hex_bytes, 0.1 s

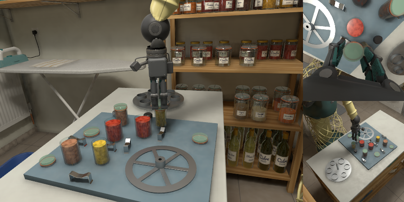R 10 269 675, 0 100 0, -2 0 100, 55. Base. Camera 410, -2 37 93, 100 6 0

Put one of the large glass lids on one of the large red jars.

8A57D781680080080094E800800800
